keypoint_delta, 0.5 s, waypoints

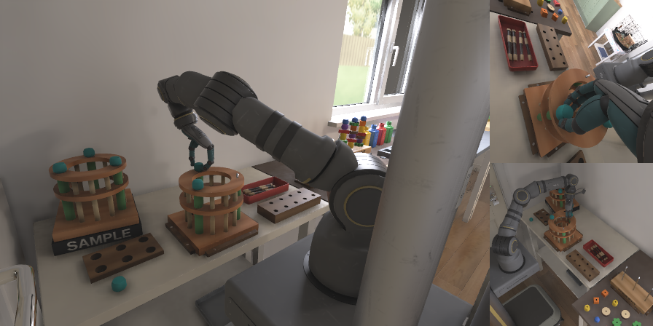R -123 273 724, -19 98 8, 91 20 -35, 21, tips 10 22 104, 20 55 104, 5 55 105. Base. Camera 442, 1 34 94, 100 -3 0

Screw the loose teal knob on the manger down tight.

R496465494482498493517504495t502490500i500512501m500511500
